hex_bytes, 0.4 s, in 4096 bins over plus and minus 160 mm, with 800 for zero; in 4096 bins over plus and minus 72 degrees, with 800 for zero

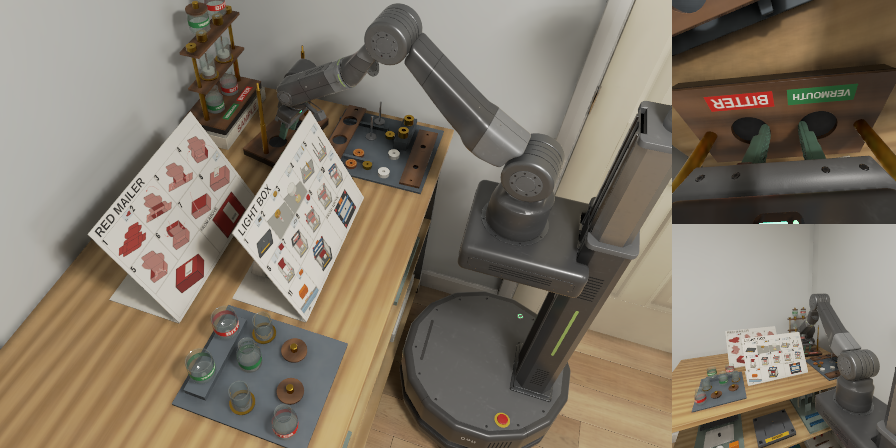R -149 1126 1337, -25 95 16, -53 0 -85, 38. Base. Camera 1165, 0 76 65, 100 0 0

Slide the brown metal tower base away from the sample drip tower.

8437FD7F4800800800FFF800800800
